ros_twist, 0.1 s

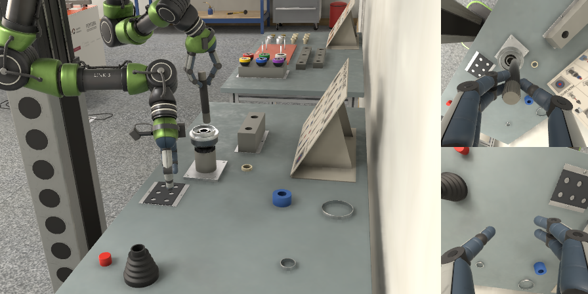R 275 -262 156, 0 0 -100, -17 99 0, 61, tips 0 -39 146, 12 38 146, -12 39 146. L 323 73 293, 1 0 -100, 90 44 1, 13, tips 0 15 144, 12 -15 146, -12 -16 146. Base. Camera 523 -1303 706, -11 91 -41, 99 9 -5

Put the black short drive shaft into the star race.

right_twist: {linear: {x: 0.000, y: 0.000, z: 0.000}, angular: {x: 0.00, y: 0.00, z: 0.00}}
right_gripper: {position: 0.061}
right_thumb: {thumb_x: 0.000, thumb_y: 0.000, thumb_z: 0.000}
right_index: {index_x: 0.000, index_y: 0.000, index_z: 0.000}
right_middle: {middle_x: 0.000, middle_y: 0.000, middle_z: 0.000}
left_twist: {linear: {x: 0.000, y: 0.000, z: 0.000}, angular: {x: 0.00, y: 0.00, z: 0.00}}
left_gripper: {position: 0.001}
left_thumb: {thumb_x: 0.000, thumb_y: 0.000, thumb_z: 0.000}
left_index: {index_x: 0.000, index_y: 0.000, index_z: 0.000}
left_middle: {middle_x: 0.000, middle_y: 0.000, middle_z: 0.000}
cmd_vel: {linear: {x: 0.000, y: 0.000}, angular: {z: 0.00}}
